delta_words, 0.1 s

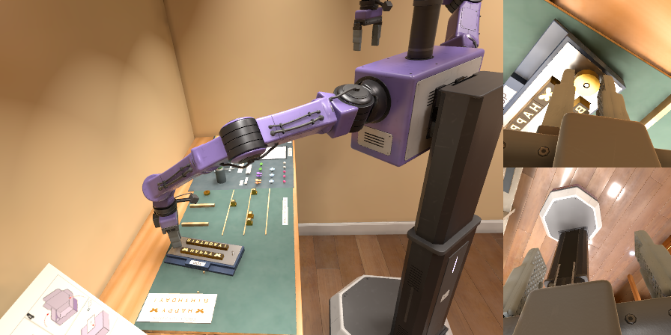R 414 231 1244, 0 100 0, 83 0 55, 94. L -321 672 739, 0 100 0, -25 0 97, 26. Base. Camera 729, -6 50 86, 99 11 0

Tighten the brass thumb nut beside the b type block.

R right 0 L right 0 tipaway 0 open 14 B500500500
